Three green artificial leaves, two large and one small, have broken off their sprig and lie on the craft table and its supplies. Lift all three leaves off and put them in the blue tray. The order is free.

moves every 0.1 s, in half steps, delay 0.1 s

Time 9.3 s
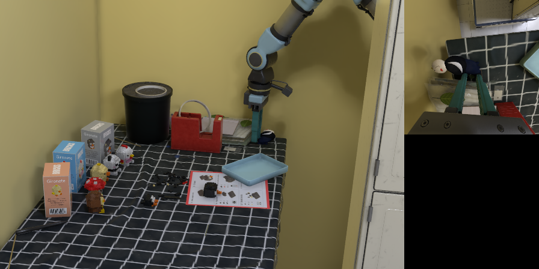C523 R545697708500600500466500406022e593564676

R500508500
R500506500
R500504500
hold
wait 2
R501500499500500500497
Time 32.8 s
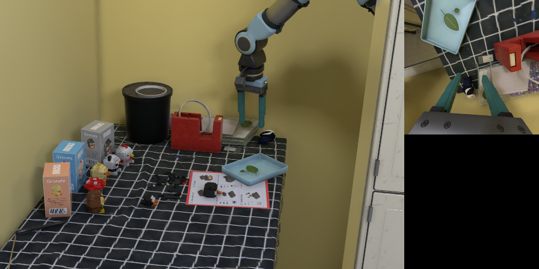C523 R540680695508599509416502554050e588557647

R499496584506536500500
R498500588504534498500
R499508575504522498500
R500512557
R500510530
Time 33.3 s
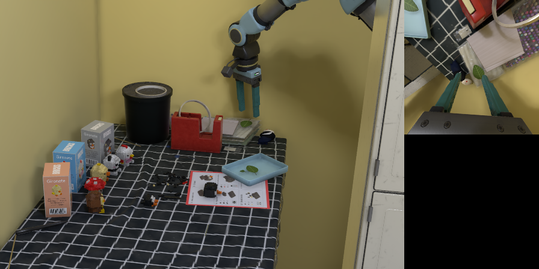C523 R540680717512599510436500577050e581565655

R500508511500500500500
hold
hold
hold
R502516504
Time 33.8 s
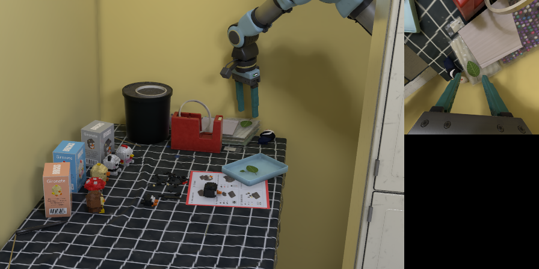C523 R540682721513599510437500577050e580568658

R500534508
R499538507
R500530503
R501522501
R501516501
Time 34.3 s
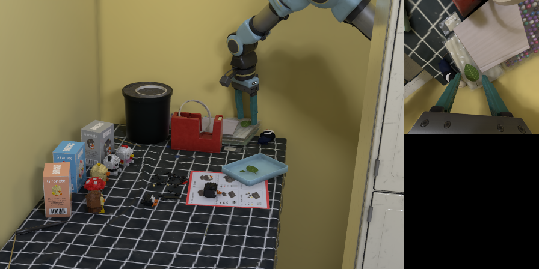C523 R540689722513599510437500577050e577572660

hold
hold
R501498499500502500497
hold
hold
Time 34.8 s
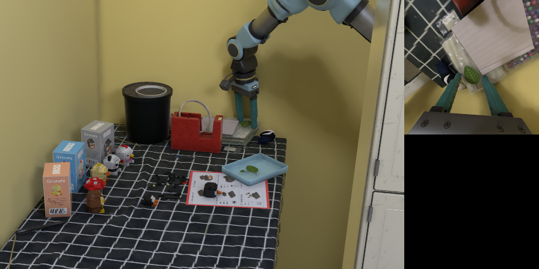C523 R540691722513599510437500578050e576573660

R500500500499500501497
hold
R501498501500500500497
hold
R501498499500500500497
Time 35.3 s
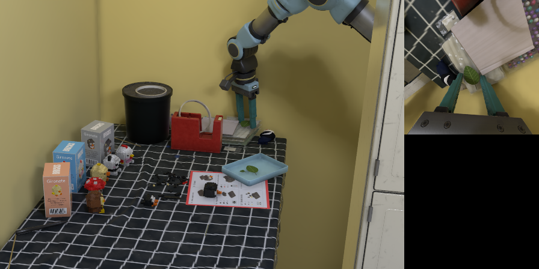C523 R540691722512599510437500578041e576573661

hold
R500498500500500500497
hold
R500500500500500500497
hold
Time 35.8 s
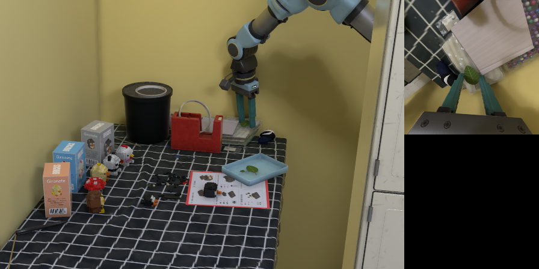C523 R540691722512599510437500578036e576573661

hold
R503498500
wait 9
R500496500
R501488499
R501476496
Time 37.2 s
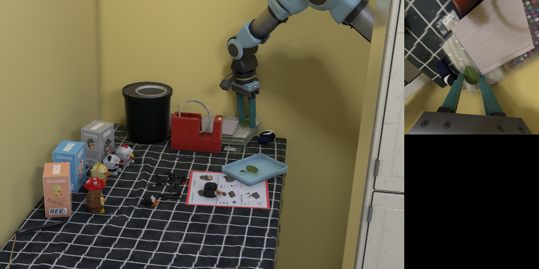C523 R540691722512599510437500578036e576573661

R503460481
R507448463500498500500
R510452436500496500500
R513468409500492500500
R515488397500490500500
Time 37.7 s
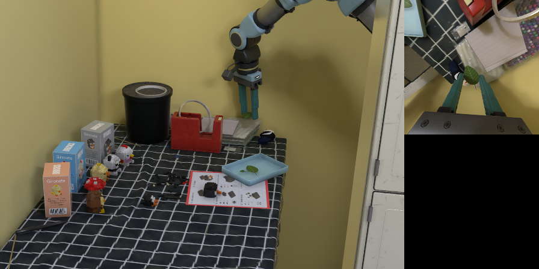C523 R541681714512599510436500577036e581565654

R517500396500488500500
R518506394500486500500e532466465
R518508394500486500500e539466484
R517510396499488499500e535472491
R515514397499488499500e527480495
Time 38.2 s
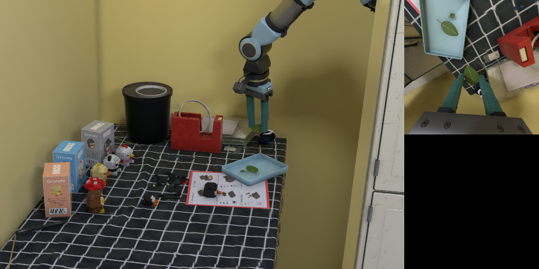C523 R545681686510599512428499569036e590554641

R514522405500488500500e515488498
R513532415500490500500e503498500
R509534443e490508499
R504532472
R501520490
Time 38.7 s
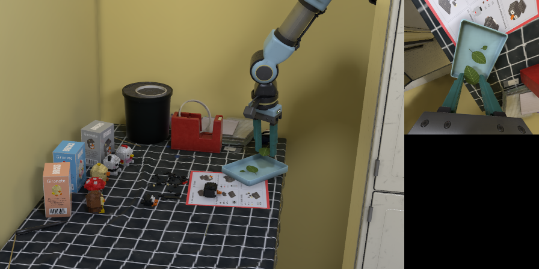C523 R549688663510599513422500562036e593552640

R501506499
R501498501499498501500
hold
R500498500500500500500
hold
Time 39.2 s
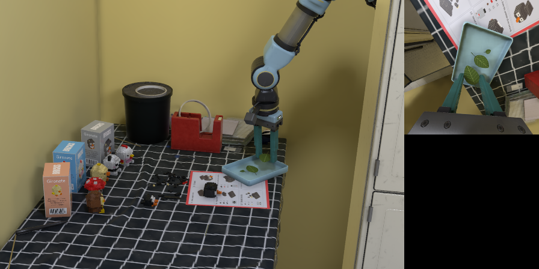C523 R549691661509599512421500561036e592553640

hold
hold
hold
R501510501
R501522501
R500524500
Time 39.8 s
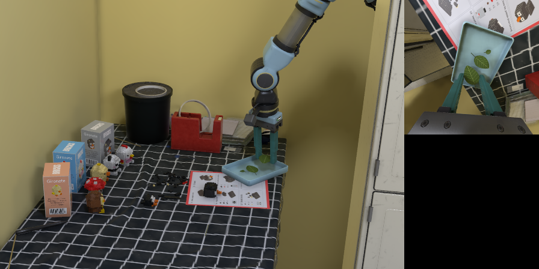C523 R549693661510599512421500562036e591554640

R500522500
R500516500
R500510500500500500508
hold
hold
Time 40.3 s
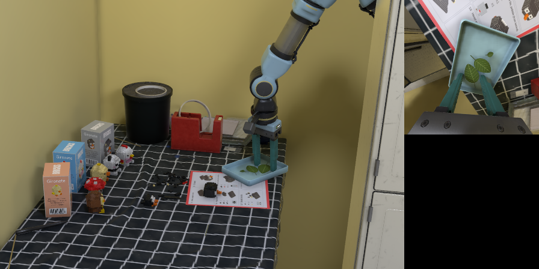C523 R549697661510599512421500562044e587557640

hold
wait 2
R503482500
R503462500
R506438497
R510422493500500500536
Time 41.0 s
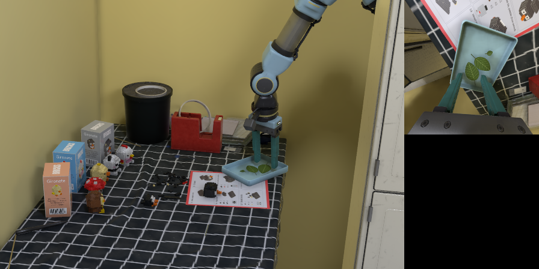C523 R549693661510599513421500562044e590555640

R519412485e574452505
R527412479e579452505
R534418477
R536430473
R530450476
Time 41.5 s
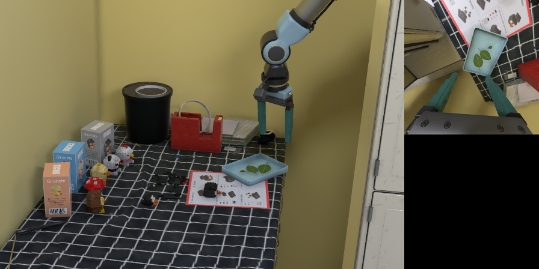C523 R554671657509599513421499562073e609542639

R521468484
R511484494
hold
hold
hold
